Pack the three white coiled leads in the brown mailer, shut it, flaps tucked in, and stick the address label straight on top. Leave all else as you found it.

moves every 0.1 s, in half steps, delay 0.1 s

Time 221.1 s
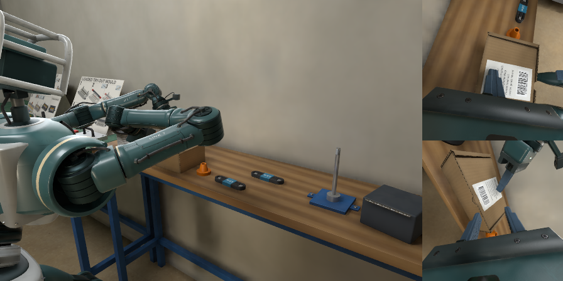C518 R456583513542556571547419536056e497552441 L468593540547581463438500422000e370570551

R539466462500502537500 L481494477
R540464457501502536500e526510398 L467496457
R537466449502502538500e519512393 L470502462
R535468446502502538500 L482506478
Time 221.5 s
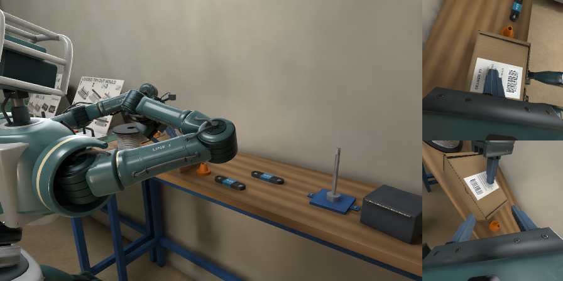C518 R464576504527565571568435535080e505555420 L463593535546581464438500421000e367570553

R531476444501502536500 L493510490
R523482447500500532500 L498512497
R513490466501500519500 L500510500
R506496488 L500508500
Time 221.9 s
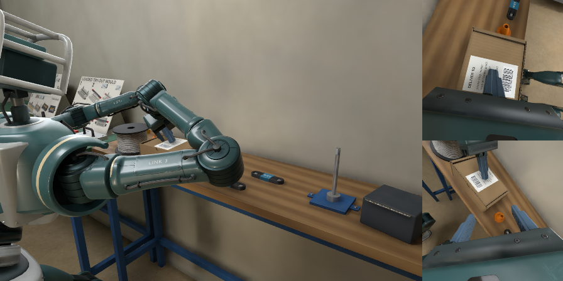C518 R469571492511569571582453533080e506559399 L462594533547581464438500421000e364571554

L500502500
L497496495
L483494476
L470494458
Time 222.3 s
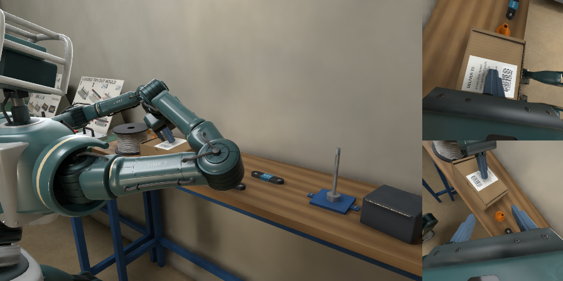C518 R470571492510569572582454533080e506560396 L461593532546581464438500422000e364571554

L470500462
L482506478
L494512492
L499514496
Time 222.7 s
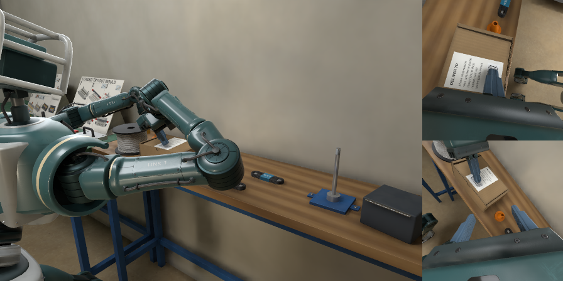C518 R470571492510569572582454533080e506559396 L456594526546581464438500421000e359571555

L500510500
hold
hold
L497484502
L489458505500498500540
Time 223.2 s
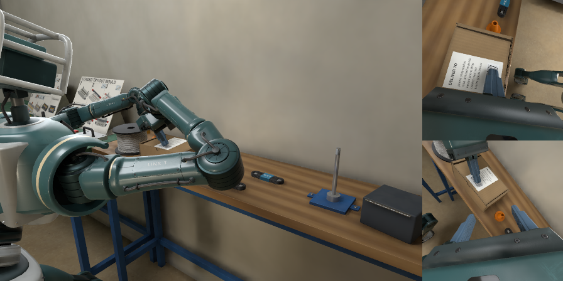C518 R470571492510569572582454533080e506559396 L456594526546581464438500421000e359572555

L471432511500490497540e472462505
L450432513499482498540
L439446514498474497540
L434464515498468497540
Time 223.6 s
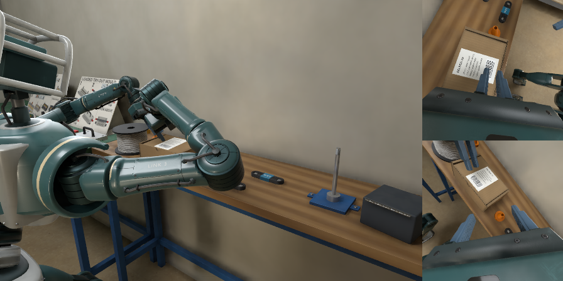C518 R470571492510569572582454533080e506560396 L449581528551580468446501416021e353566556

L432472514498466497540
L430476513498466497540
L430478513499466498537
L432476514499466498500
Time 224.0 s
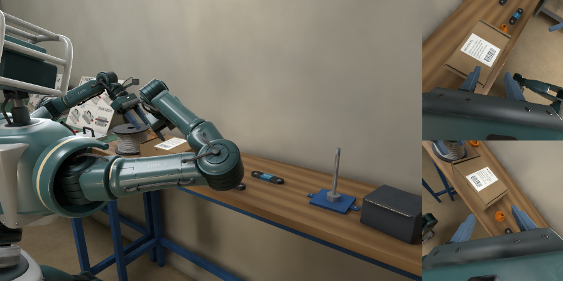C518 R470571492510569572582454533080e506560396 L436576531558579479466501406052e336563557

L432476514499466498500
L432476514498466497500
L435478512498470497500
L444482511499474498500
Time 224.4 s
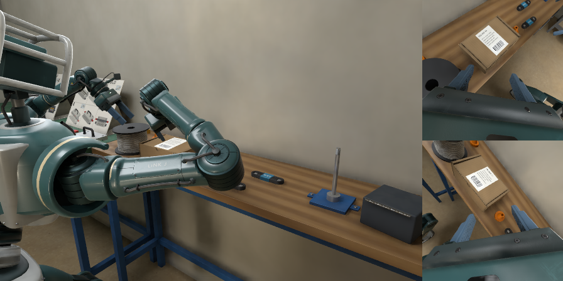C518 R470571492510569572582454533080e506560396 L420571534564577496494500400080e321562554

L466490507500484500500
L488496501
L500500500498500501500
hold
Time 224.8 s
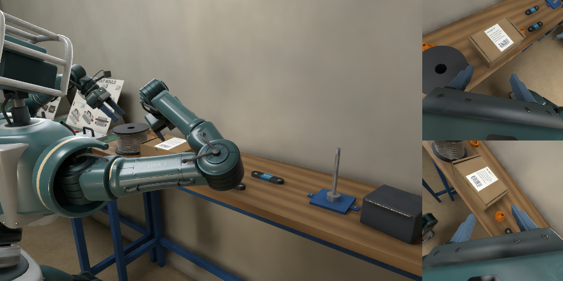C518 R470571492510569571582454533080e506560396 L414569535565576502503500400080e313561551

hold
hold
hold
hold
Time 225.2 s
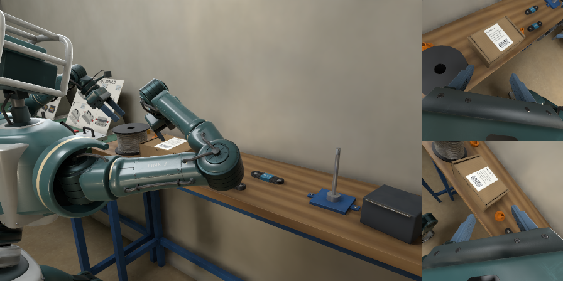C518 R470571492510569571582454533080e506560396 L414569535564577502503500400080e313561552

hold
hold
hold
hold
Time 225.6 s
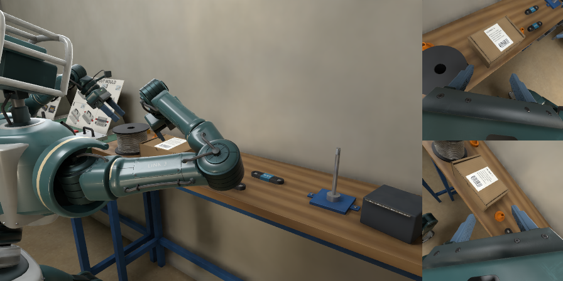C518 R470571492510569572582454533080e506560396 L414569535564577502503500400080e313561552

done
